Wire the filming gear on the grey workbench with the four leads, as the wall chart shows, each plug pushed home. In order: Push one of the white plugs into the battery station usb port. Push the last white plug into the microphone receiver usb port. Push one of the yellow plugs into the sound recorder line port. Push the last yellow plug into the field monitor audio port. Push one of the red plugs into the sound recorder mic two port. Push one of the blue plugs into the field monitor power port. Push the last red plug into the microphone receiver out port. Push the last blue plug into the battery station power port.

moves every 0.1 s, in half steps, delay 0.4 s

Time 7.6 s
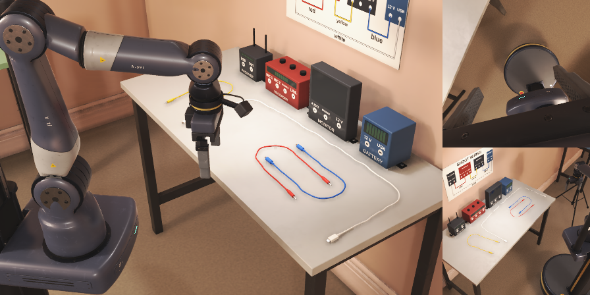C534 R488675491500600500484500401110e406596492

hold
B501502503
B505508512
R500500500 B510516525
B515523537
B518530547
B521536556
B524541564
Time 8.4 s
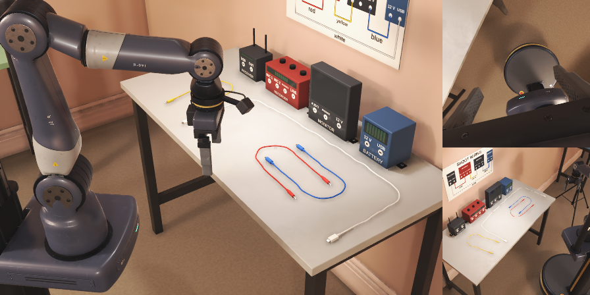C534 R491674497500600500488500401110e408596496

B526545571
B527548575
B528549576
B528550577
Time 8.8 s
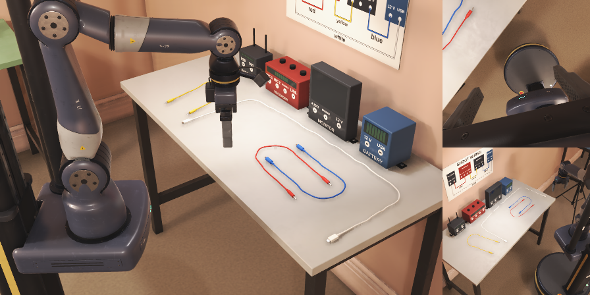C534 R499675523500600500501500400110e416596508

B527548574
B525544569
B523540563
B520534554
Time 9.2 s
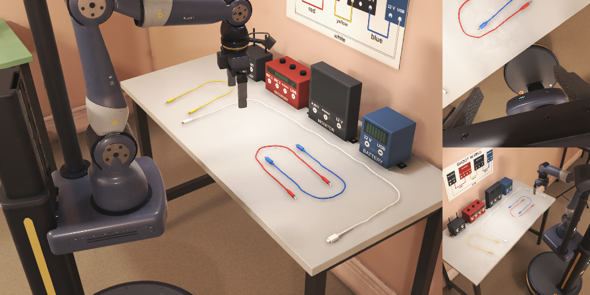C534 R504675573500600500527500404110e428596540

B517528545
B513521533
B509514522
hold
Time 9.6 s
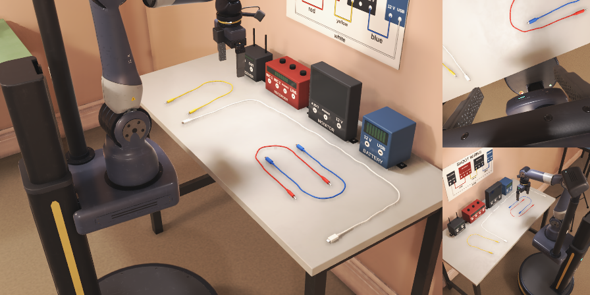C534 R499675611500600500545500411110e431596563

hold
hold
hold
hold
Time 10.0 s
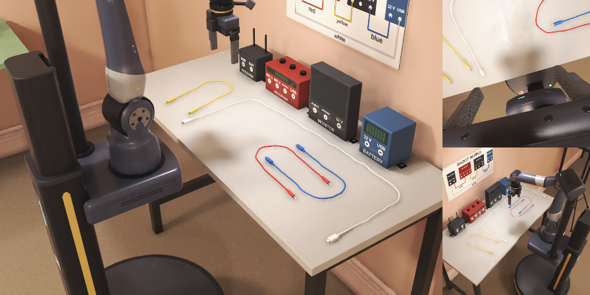C534 R495675624500600500551500414110e431596572

hold
R509506486500510498500
R520514469500524498492
R532524451503536496500
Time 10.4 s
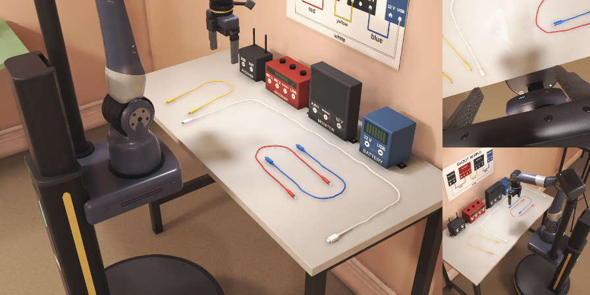C534 R495675623500600500551500414110e431596571

R543532439503546495489
R549536428502556492500
R552538425500560492494
R552538423500560492500
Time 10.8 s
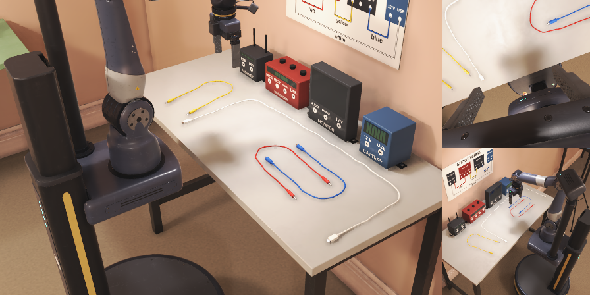C534 R499678617502600501537500407102e431596571

R553538421498560491494
R553538421498560491500
R553540421498560491494
R553538421495558493500
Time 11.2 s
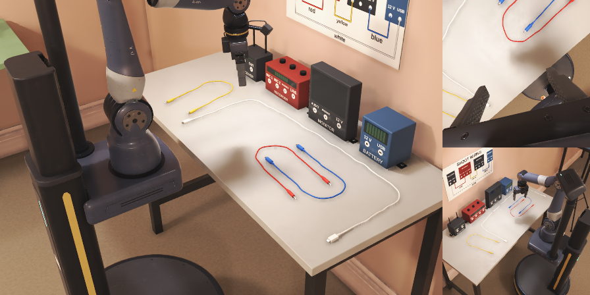C534 R510686601507600500494500400090e433596571

R553538421493560493494
R553538419493562493500
R551538419493560493494
R551538420493558494500
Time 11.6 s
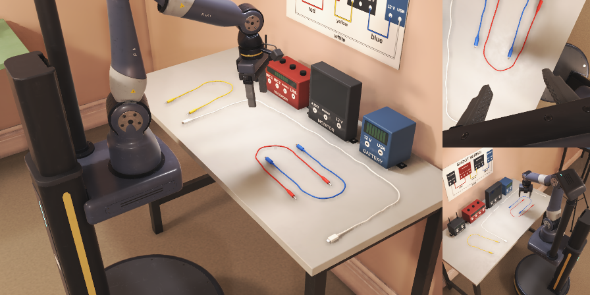C534 R521695584511599494451500413078e442597572

R551538420493560494494
R551538420493560494500
R549538420491560496494
R549538420490560498500
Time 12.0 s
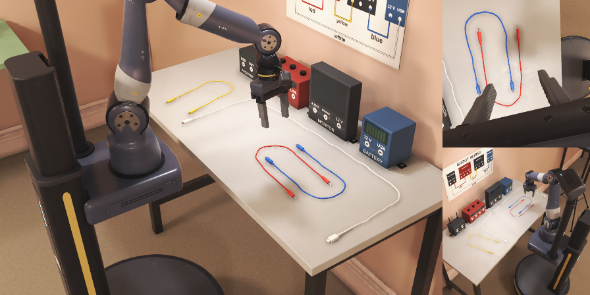C534 R532703566510598485417500444066e455600571

R548538422490560498494
R548538422492560498500
R548538422492560500494
R546538424492558500500
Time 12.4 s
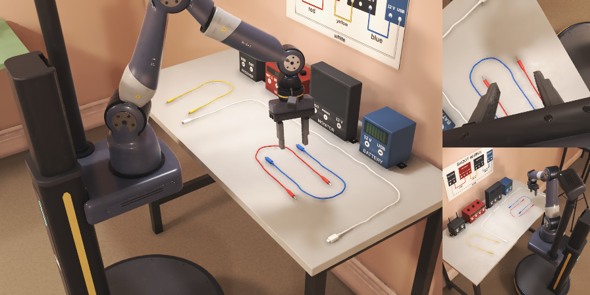C534 R541711551504597477402499481054e467604568

R546540424491560502495
R544538425491558502500
R546538426491558502495
R542534433493554503500
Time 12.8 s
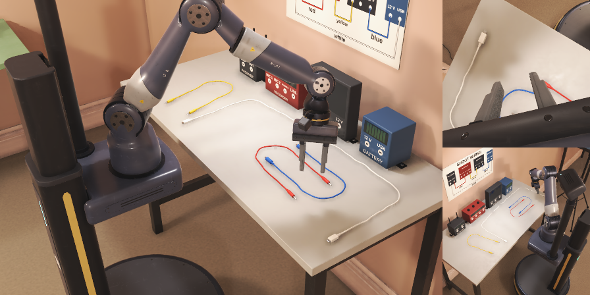C534 R553721531490596472405499532042e489619560

R537530440495548503500
R525522456495536503500
R516514471498524502500
R509506486498512500500
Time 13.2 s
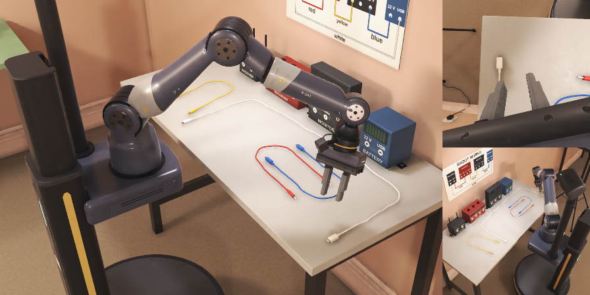C534 R562728517477594474425500566032e500632553

R501500494498502500497
hold
R498498502
hold
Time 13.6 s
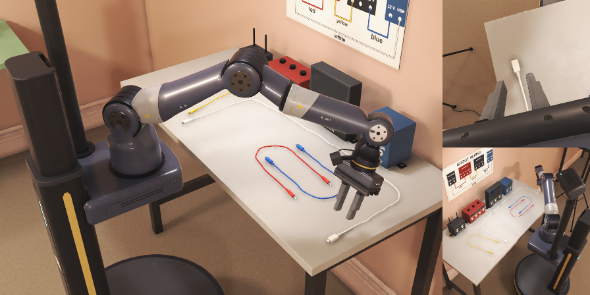C534 R567733508469593479444500583032e509651545

hold
hold
hold
hold
R498496502
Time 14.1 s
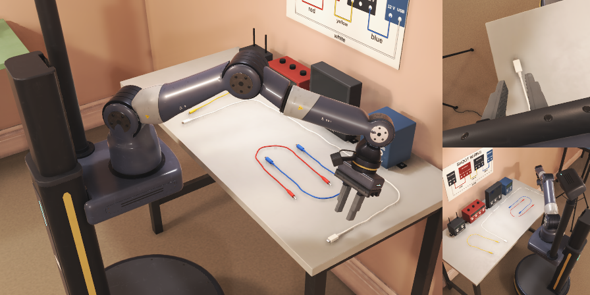C534 R567733508469593478444500583029e509651545

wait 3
R491518496
R482536490
R476550487
R476554489500500498500
R479548492
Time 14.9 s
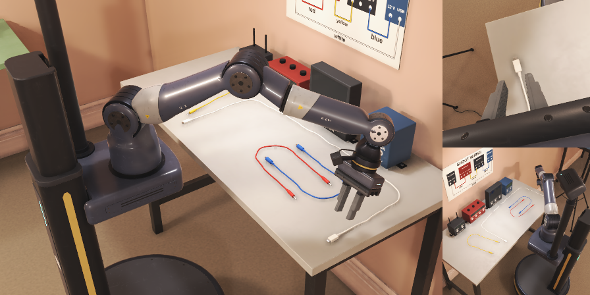C534 R567733508469593478443500582029e509650545

R487534493
R493522496
R496510499
R498502500
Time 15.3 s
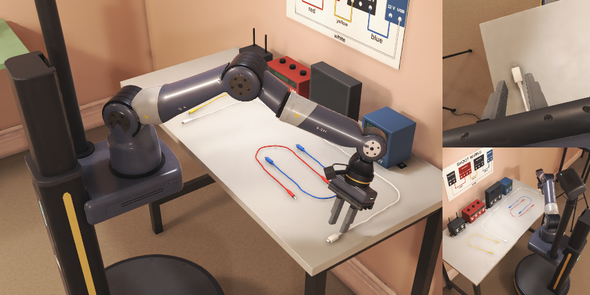C534 R562745505469593479444500583029e509652543

hold
R500498500500500500471
hold
hold
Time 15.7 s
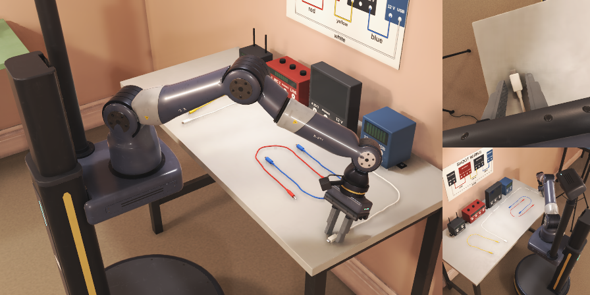C534 R561749505469593479444500583029e509653542

hold
hold
hold
hold
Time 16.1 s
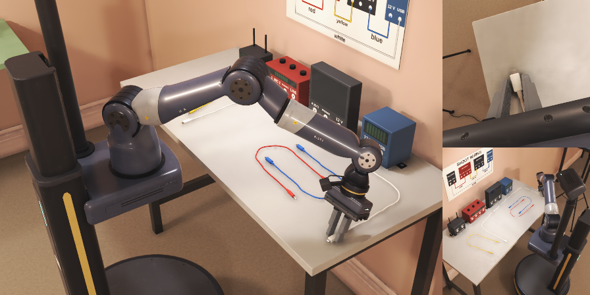C534 R561749505469593479444500583015e509653542

hold
R498476502
R499452504500494500500
R505440515500478500500
R512446529500460500500
R519464538500446500500
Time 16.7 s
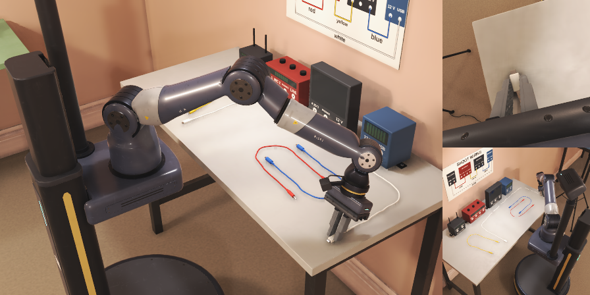C534 R561747505469593479444500583013e509652542

R522488541500440500500
R524498544500438500500
R524498544500438500500
R524498544500438500500
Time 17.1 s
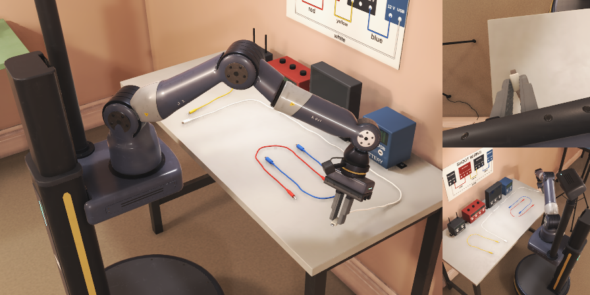C534 R564737509475593472427501568013e506645546

R523498548500436500500
R523498548500436500500
R523498548502436498500
R523498548502438498500
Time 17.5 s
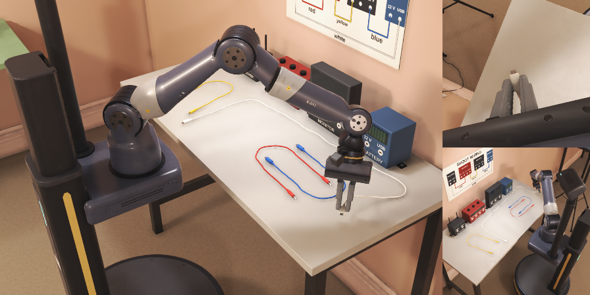C534 R570737520492593463402500521013e504637555

R523498548500438500500
R525498548500438500500
R524498552500436500500
R521500549500438500500
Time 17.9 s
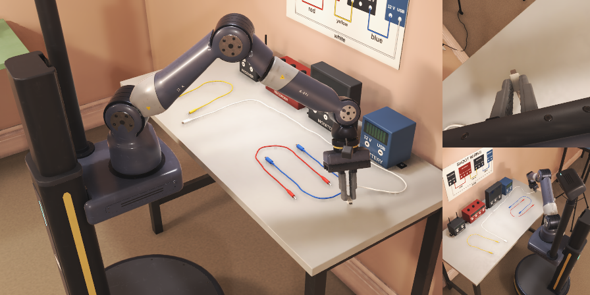C534 R576737530510593464404500473012e501632560

R522498551500436498500
R522498551500436500500
R522498551500436500500
R520500551502436500500
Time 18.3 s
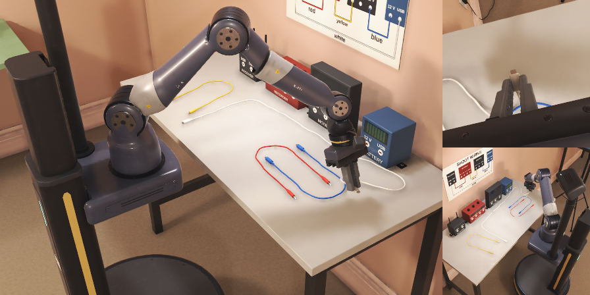C534 R581737539524593471423500436013e500630563

R518498551502436500500
R518498553500436500500
R520498553500436500500
R518498553500436500500
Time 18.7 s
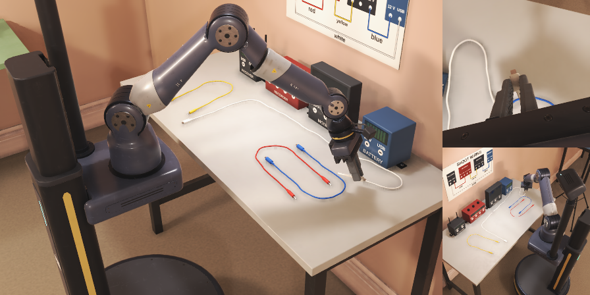C534 R586737551535593485461500408013e499629565

R518498553500436500500
R518500553500440498500
R521502549502448498500
R527508538500466500500
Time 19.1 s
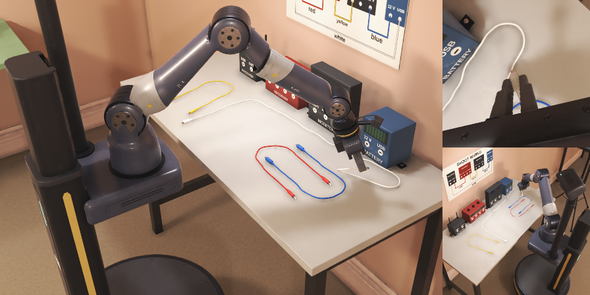C534 R591736563537593505514500401013e501631565

R529510526500484500500
R517506516
hold
hold
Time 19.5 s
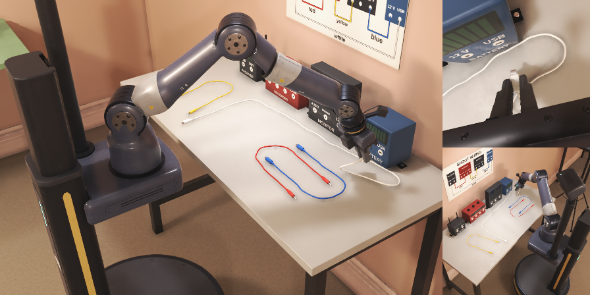C534 R596738574533593519549500413013e505637567

hold
R509498506
R520500514
R521500517
R520498514498498500500
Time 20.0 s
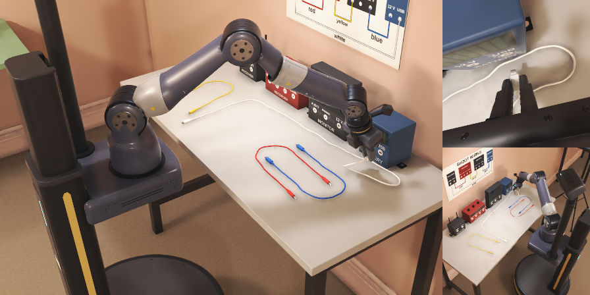C534 R599739576532593520551500414013e507640567

R516498509
R514498509
R514498509
R518498512
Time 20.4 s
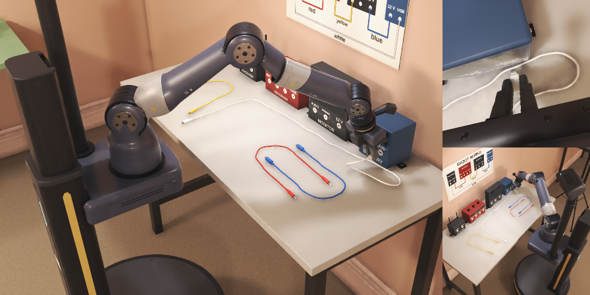C534 R603739579532593519552500414013e510644569

R516498509
R509498504
R504498501
R497498495
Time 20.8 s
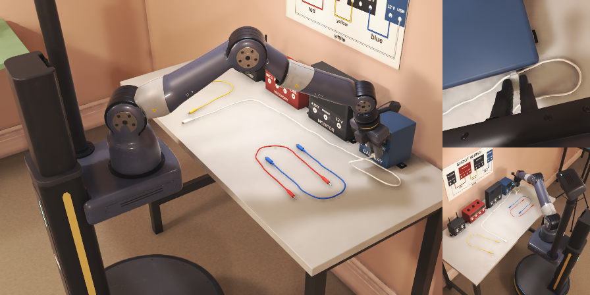C534 R605739580530593519552500415012e511647570

R495498495
hold
hold
R496498497500500500515
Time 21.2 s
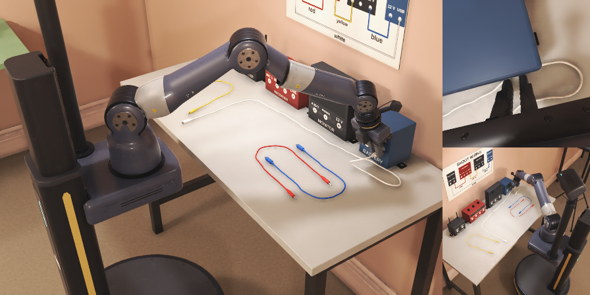C534 R605739580531593519552500415012e511646570

R496498497500500500513
hold
hold
R498498500
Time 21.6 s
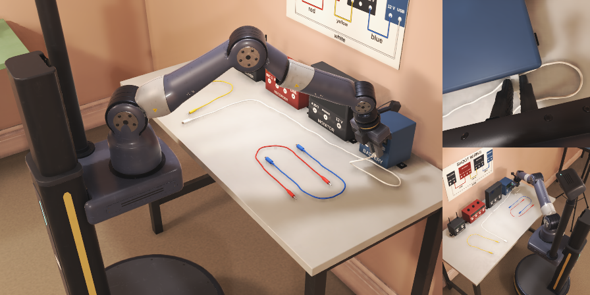C534 R605739580532593519552500415012e510646570

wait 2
R486478497500498500503
R470460498500492500504
R442460513500476500500
R418472532500456500500
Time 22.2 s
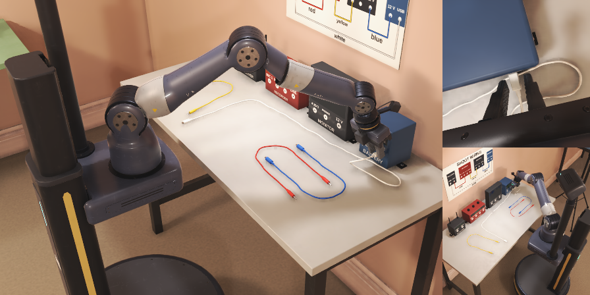C534 R605739580532593519552500415025e510646570

R407484548500444500500
R403494556500438502500
R400500559500436502500
R398502559502436502500
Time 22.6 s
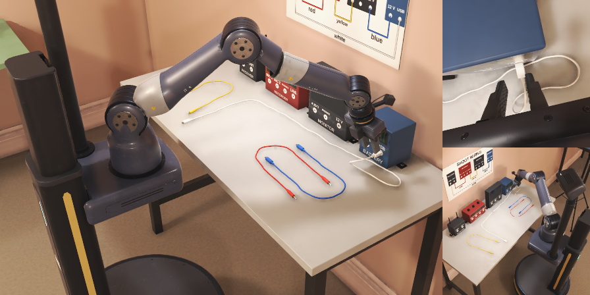C534 R596732582529593523563499422029e503634570

R398502559502434500500
R399500557500434500500
R401500555500436502500
R399502553500436502500
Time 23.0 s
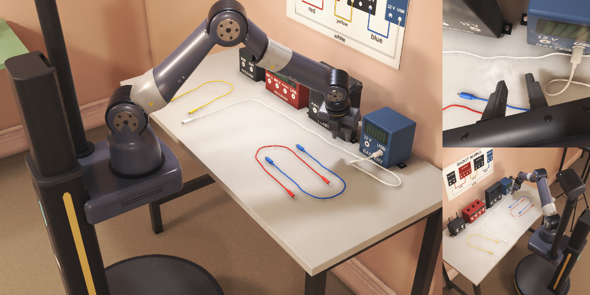C534 R575731594516593533591499459029e496626573

R399502555500434502500
R401500554500436502500
R402500552502438500500
R400500551502436500500
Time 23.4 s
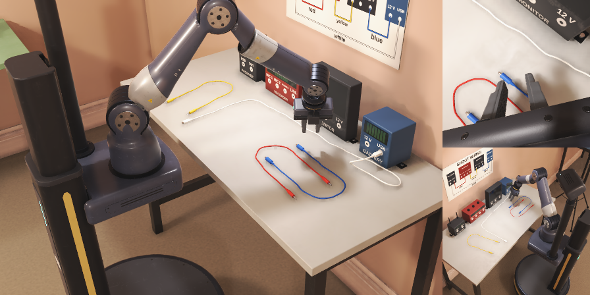C534 R557731606500593537600500500029e492622577

R402500550500436502500
R405500548500436502500
R404500550500436500500
R403500548500436500500
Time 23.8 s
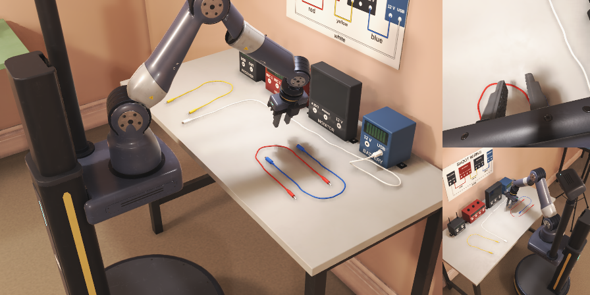C534 R532732619481593532585500553029e485617586

R405502546500438502500
R407502548502438502500
R407500548502436500500
R407500546500438500500
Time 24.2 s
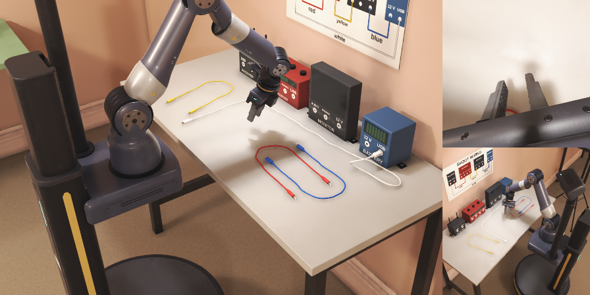C534 R514732630469593520555500584029e479615594

R409500547500438500500
R411500547500438502500
R418500545500442502500
R425500540502446500500
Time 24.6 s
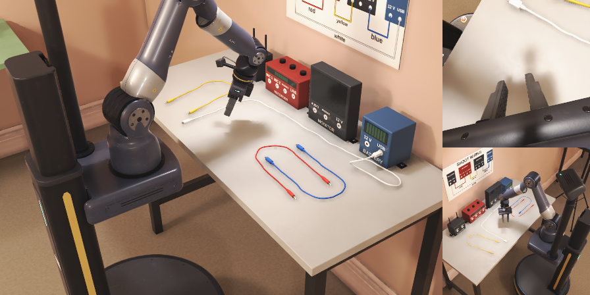C534 R493733641463593503509500600029e471614604

R443500529502460500500
R462500519500474502500
R482500509500488502500
hold
